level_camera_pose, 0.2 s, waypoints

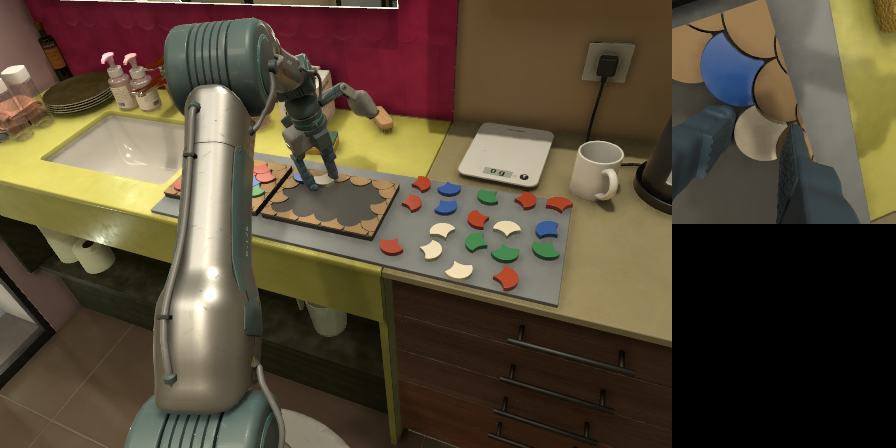R -90 640 884, 16 98 9, 84 -19 51, 40. Base. Camera 1500, -8 67 74, 99 12 0
R477660471516598509584481551040 B500500500

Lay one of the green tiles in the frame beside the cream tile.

R478660471515598509584482551040 B501500500
